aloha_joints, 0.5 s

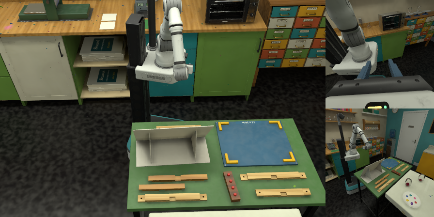R joints 67 24 115 18 106 14, 229 -230 337, -7 92 -40, 100 7 -2, 50. Torso joints 610. Base. Camera 472 -1754 1470, -17 69 -70, 97 23 -1
[1.171, 0.420, 2.001, 0.308, 1.851, 0.244, 0.45, 0.610, 0.000, 0.000, 0.000]

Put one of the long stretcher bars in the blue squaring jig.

[1.165, 0.446, 1.970, 0.314, 1.860, 0.254, 0.45, 0.610, 0.111, -0.022, -0.330]
